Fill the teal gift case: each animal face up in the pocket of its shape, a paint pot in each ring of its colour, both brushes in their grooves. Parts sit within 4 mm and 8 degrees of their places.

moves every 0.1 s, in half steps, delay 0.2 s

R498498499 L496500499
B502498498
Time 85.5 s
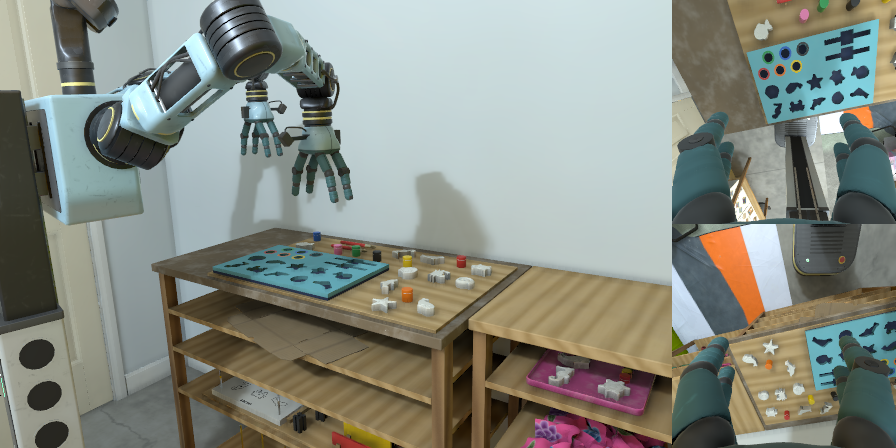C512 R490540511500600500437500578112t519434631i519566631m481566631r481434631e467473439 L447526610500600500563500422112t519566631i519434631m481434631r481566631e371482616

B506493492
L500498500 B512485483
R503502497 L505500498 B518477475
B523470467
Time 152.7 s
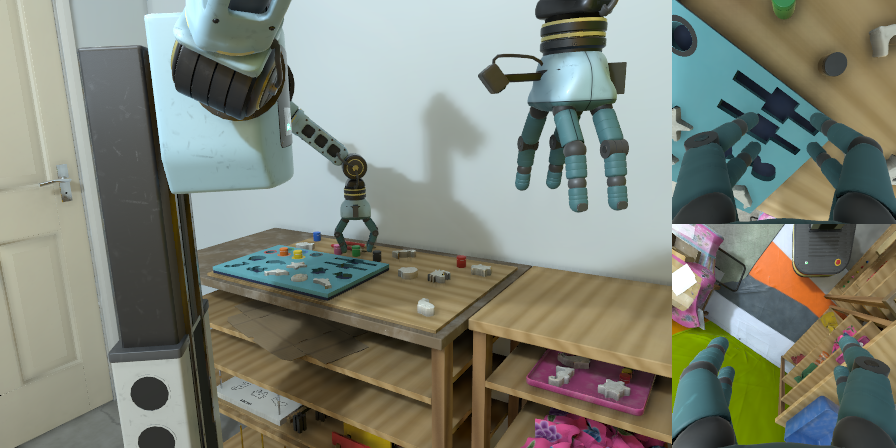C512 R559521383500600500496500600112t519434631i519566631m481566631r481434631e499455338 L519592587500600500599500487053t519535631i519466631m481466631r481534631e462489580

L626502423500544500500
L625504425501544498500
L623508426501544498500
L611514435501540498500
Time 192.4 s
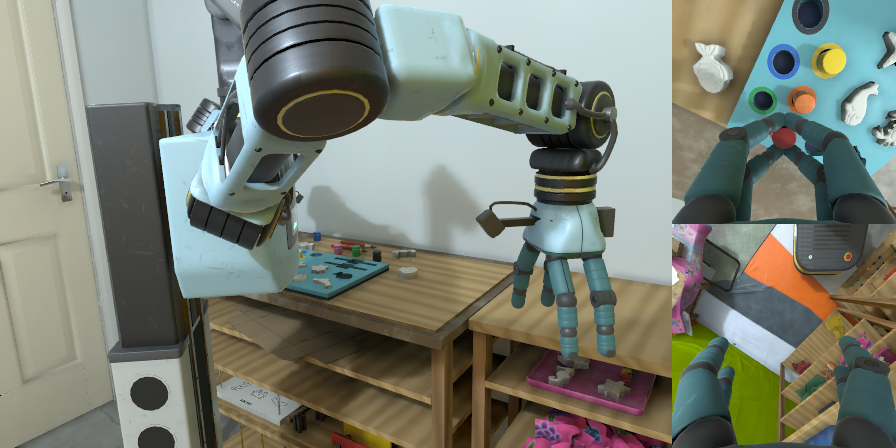C512 R558558383500600500496500600112t519434631i519566631m481566631r481434631e499492339 L447592630501600500486500401000t519506631i519495631m481494631r481506631e426505562

L498520499t500493497i500512494m500511495r500489495
L501510496t500494497i500511495m500510495r500490495
Lt500494498i500510496m500509496r500491496
hold
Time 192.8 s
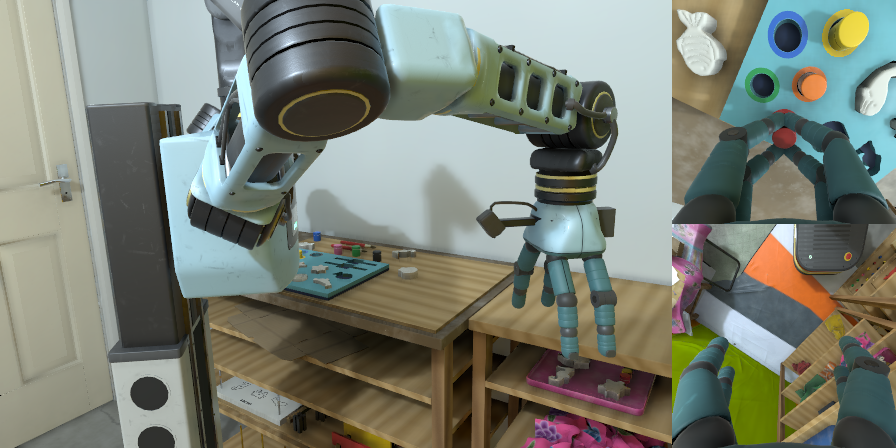C512 R559558383500600500496500600112t519434631i519566631m481566631r481434631e499492339 L445597631500600500486500401000t519506631i519495631m481494631r481506631e427507563

Li500510495
hold
Li500511495
L503502497
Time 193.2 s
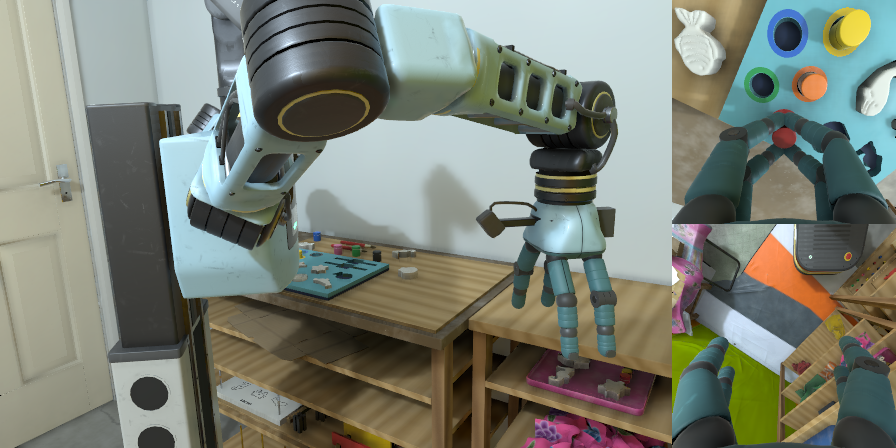C512 R559558383500600500496500600112t519434631i519566631m481566631r481434631e499492339 L445597631500600500486500401000t519506631i519494631m481494631r481506631e427507564

L503504497
L503510497
L503516497
L501518496
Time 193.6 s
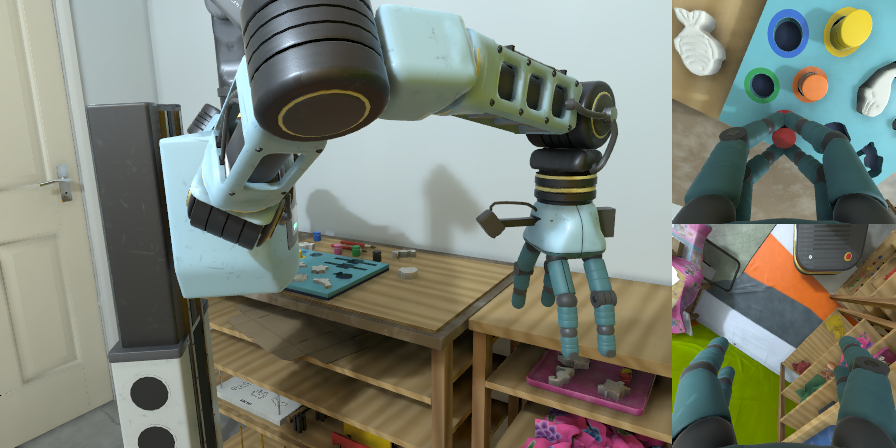C512 R559558383500600500496500600112t519434631i519566631m481566631r481434631e499492339 L445598631500600500486500401000t519506631i519494632m481494631r481506631e427507564

L501514496
L501508496t500498498i500506496m500505497r500495497
Lt500504499i500497498m500497499r500503499
Lt500509500i500491500m500491500r500509500
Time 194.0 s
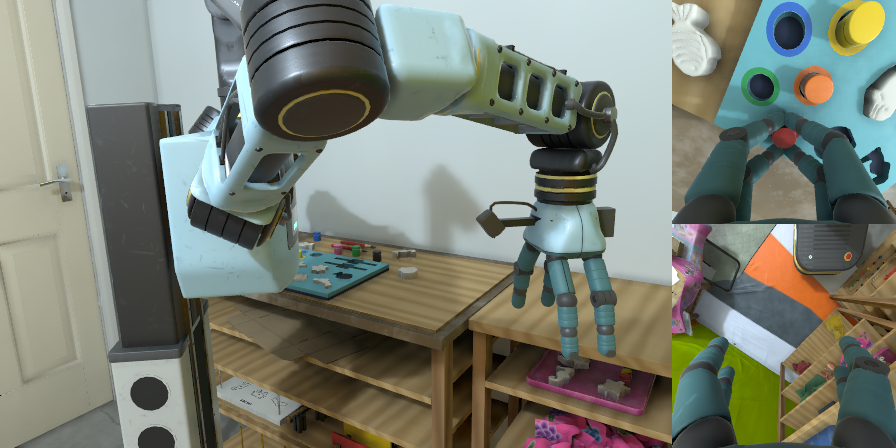C512 R559558383500600500496500600112t519434631i519566631m481566631r481434631e499492339 L445600632500600500486500401000t519506631i519494631m481494631r481506631e427509565

Li500491500r500509500
Li500492501m500493501
Li500496500
hold
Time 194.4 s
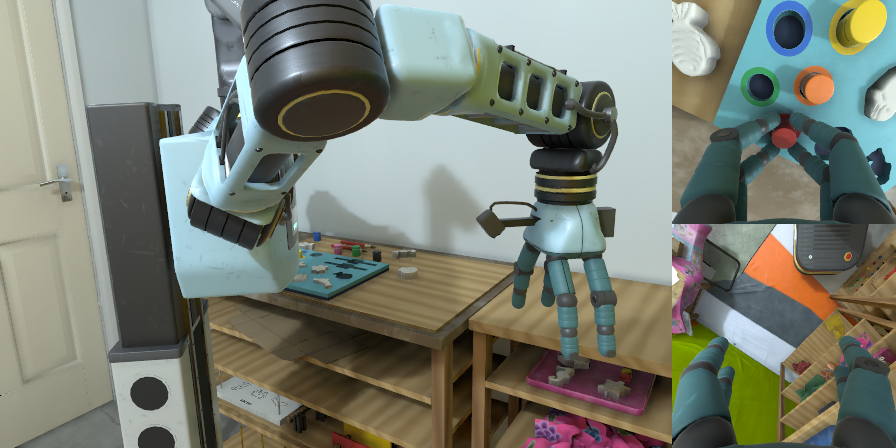C512 R559558383500600500496500600112t519434631i519566631m481566631r481434631e499492339 L445600632500600500486500401013t519515631i519486631m481486631r481515631e427509565

Lm500499500
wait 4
L502500494
hold
hold
hold
L503490497
L506480496t500506500i500494500m500494500r500506500
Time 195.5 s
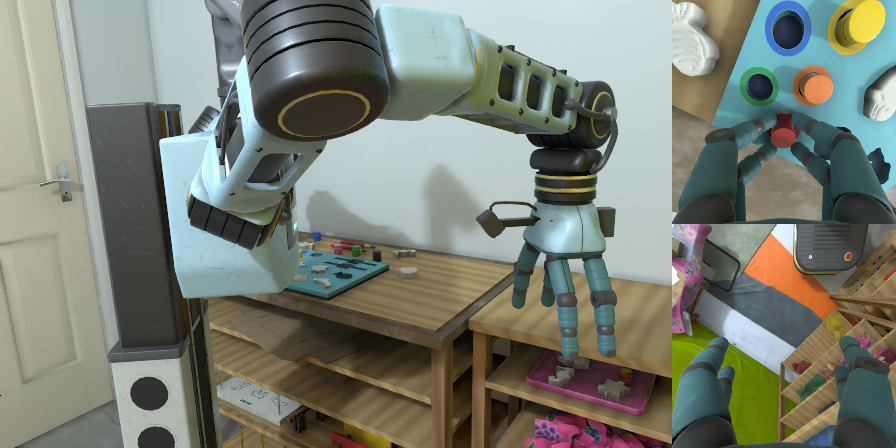C512 R559558383500600500496500600112t519434631i519566631m481566631r481434631e499492339 L445600631500600500486500401014t519515631i519485631m481484631r481515631e427508564

L522464493500498500500t500512500i500488500m500488500r500512500
L542458489500496500500e505496504
L575466485500494500500
L604482481500490500500t500503500
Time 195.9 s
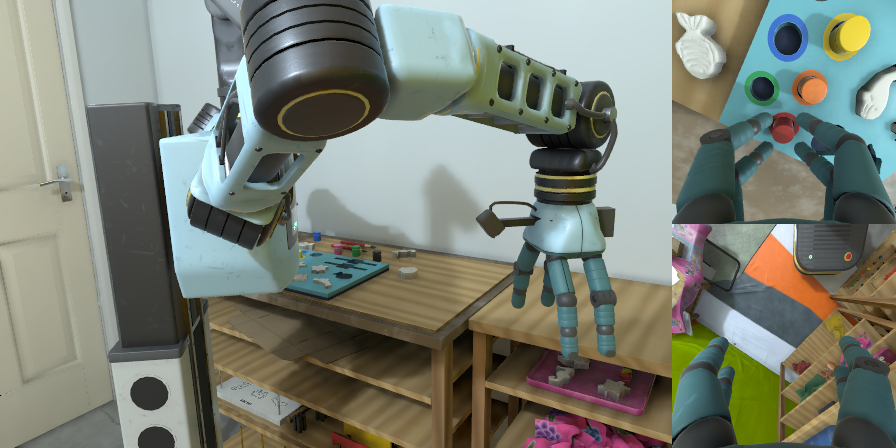C512 R559558383500600500496500600112t519434631i519566631m481566631r481434631e499492339 L449594631500600500488500401035t519526631i519475631m481475631r481525631e427506563

L626496478500488500500
L635500476500488500500
L637502475500488500500
L637502475498488499500
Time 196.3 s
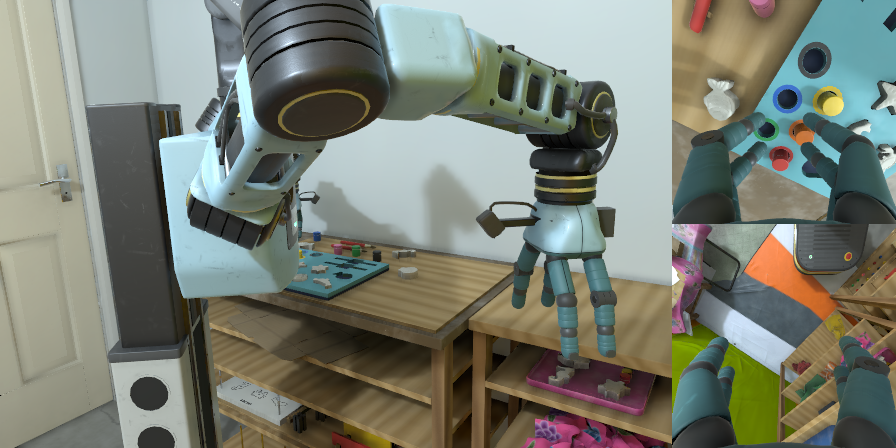C512 R559558383500600500496500600112t519434631i519566631m481566631r481434631e499492339 L472592628499600500495500400039t519527631i519473631m481473631r481527631e434504567

L637502475499488497500e558530535
L637500475501488498500e559536533
L637500475501488498500e563544532
L637500475500488500500
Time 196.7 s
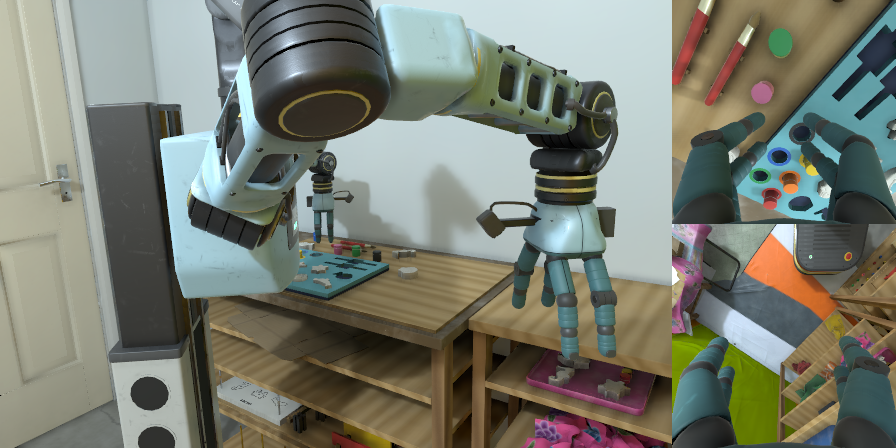C512 R559558383500600500496500600112t519434631i519566631m481566631r481434631e499492339 L494592624500600500502500400039t519527631i519473631m481473631r481527631e445507574

L637502475500488500500
L637502475501488498500
L637504475501488498500
L633508476501488498500
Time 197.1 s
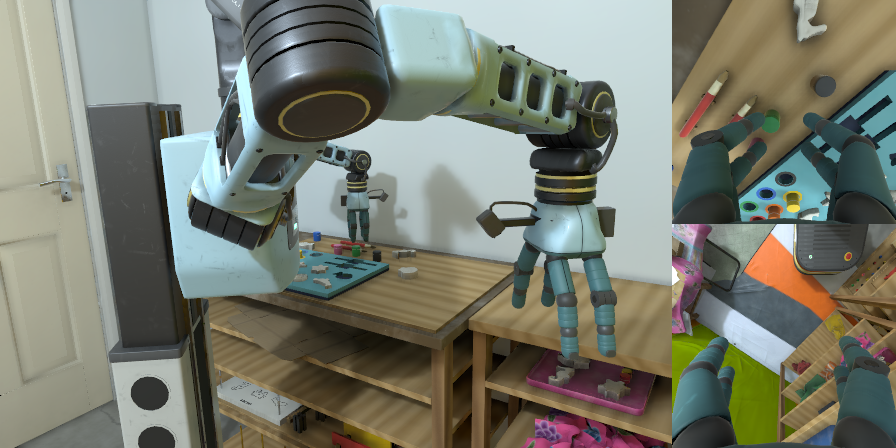C512 R559558383500600500496500600112t519434631i519566631m481566631r481434631e498492338 L522592620499600499511499401039t519528631i519473631m481473631r481527631e459517579

L622516478503488499500
L602520480502490501500
L570518486
L539512492
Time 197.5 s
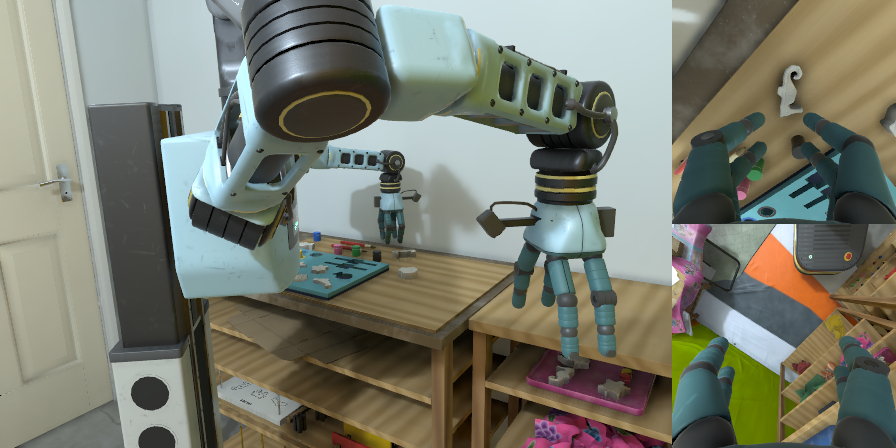C512 R559558383500600500496500600112t519434631i519566631m481566631r481434631e498492338 L543595617499600499518499402039t519528631i519473631m481473631r481527631e477530579

L516508497503500499500
hold
hold
hold
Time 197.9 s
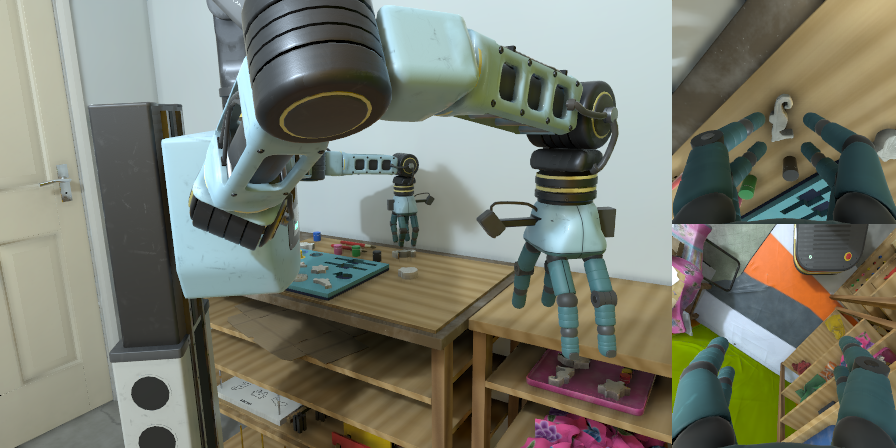C512 R559558383500600500496500600112t519434631i519566631m481566631r481434631e498492338 L546596617500600500518500402039t519528631i519473631m481473631r481527631e482532578

hold
hold
hold
L500502500
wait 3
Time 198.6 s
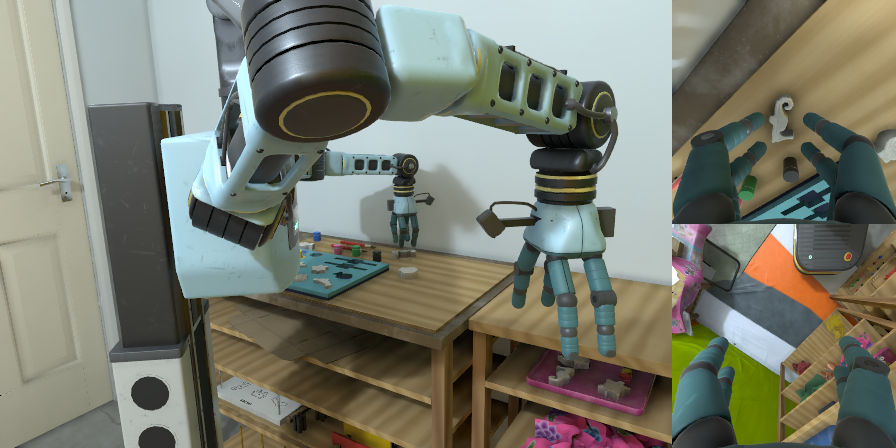C512 R559558383500600500496500600112t519434631i519566631m481566631r481434631e498492338 L546596617500600500518500402039t519528631i519473631m481473631r481527631e482532578

L501512496
L501522498
L501532498
L503536499
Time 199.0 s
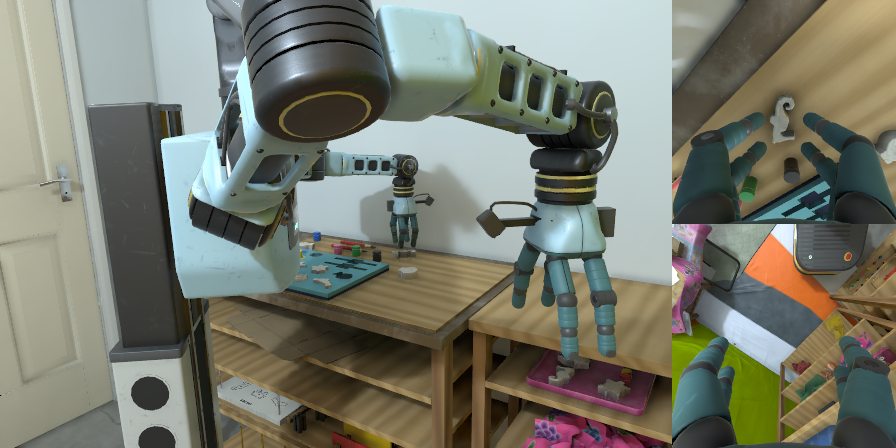C512 R559558383500600500496500600112t519434631i519566631m481566631r481434631e498492338 L546598617500600500518500402039t519528631i519473631m481473631r481527631e482533578

L503530497
L503522497t500494500i500506500m500506500r500494500
L501512496t500488500i500512500m500512500r500488500
L501508496t500488500i500512500m500512500
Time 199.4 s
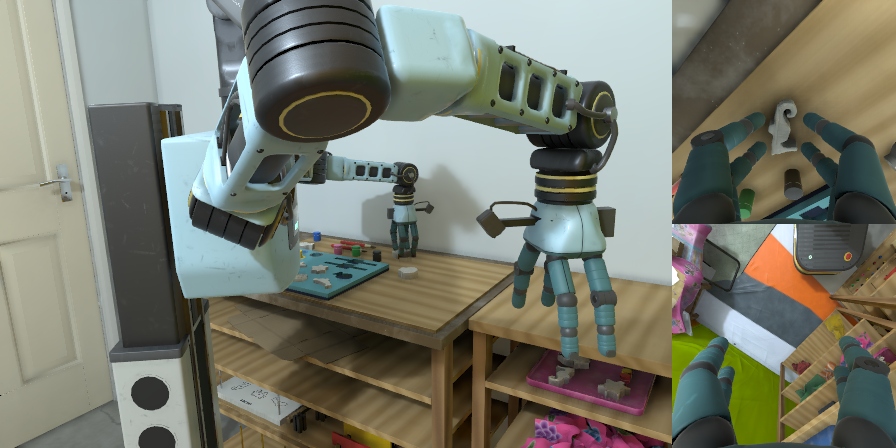C512 R559558383500600500496500600112t519434631i519566631m481566631r481434631e498492338 L546603617500600500518500402037t519527631i519473631m481473631r481527631e483534578

Lt500497499i500504499m500505499r500496499
Lt500498498i500506497m500508496r500492497
Lt500494497i500512495m500515494r500486495
Lt500492497i500514495m500516494r500484494
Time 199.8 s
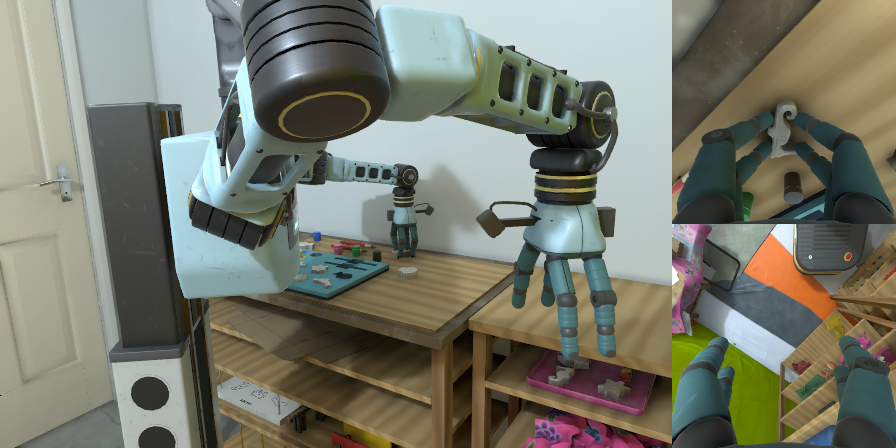C512 R559558383500600500496500600112t519434631i519566631m481566631r481434631e498492338 L546604617500600500518500402020t519518630i519482630m481480631r481520631e483535577

Li500512496
L501500498
L501490498
L501476498500498500500
L493452496500492500500
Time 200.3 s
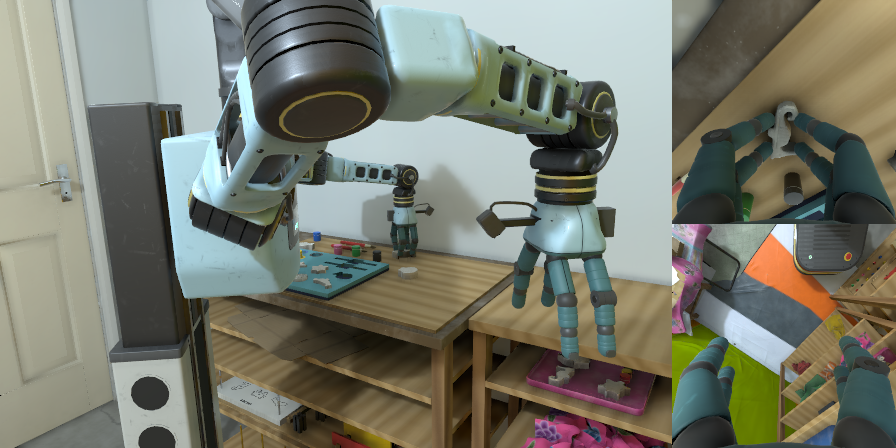C512 R559558383500600500496500600112t519434631i519566631m481566631r481434631e498492338 L546603617500600500518500402018t519517630i519483630m481481631r481520631e483535578

L483436494500484500500
L458446492500466500500
L436468491500448500500
L415488488499430502500
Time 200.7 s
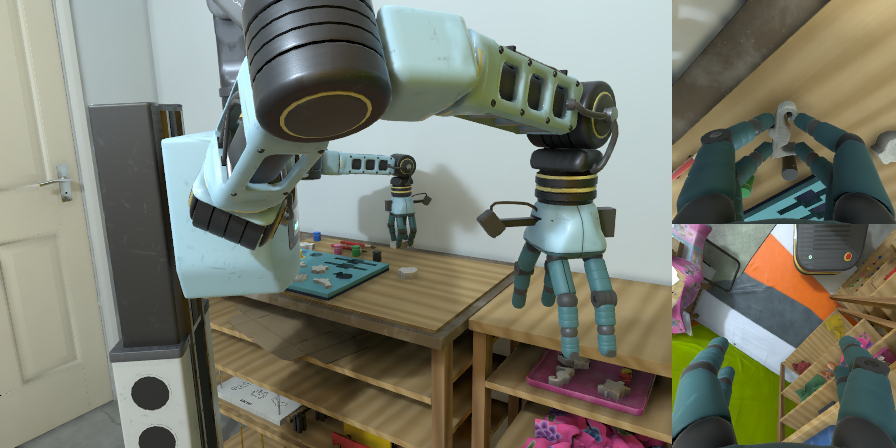C512 R559558383500600500496500600112t519434631i519566631m481566631r481434631e498492338 L543593617500600500528500404018t519517630i519483630m481481631r481520631e477530579

L405498487497422501500
L401500485497416501500e414434492
L400500485497416501500e417438484
L400502485498414499500e420442479
